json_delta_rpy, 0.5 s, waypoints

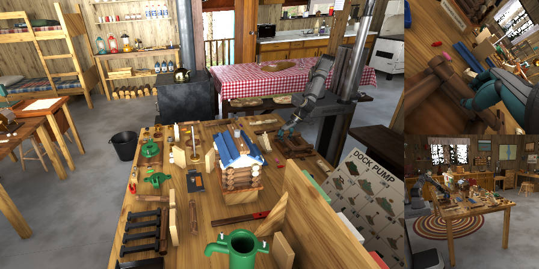R 452 408 867, 0 -2 -100, 100 3 0, 22, tips 13 20 105, 18 55 105, 4 55 106. Base. Camera 1013 1437 1545, -8 -87 -49, -99 12 -6

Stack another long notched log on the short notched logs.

{"arm": {"position": {"x": 0.0, "y": 0.0, "z": -10.0}, "grip": 0.28, "thumb": {"thumb_x": 0.0, "thumb_y": -1.1, "thumb_z": 0.0}, "index": {"index_x": 0.0, "index_y": 1.2, "index_z": 0.0}, "middle": {"middle_x": 0.0, "middle_y": 1.0, "middle_z": 0.0}}, "base": {"forward": 0.3, "left": 0.6, "turn_left": 0.0}}
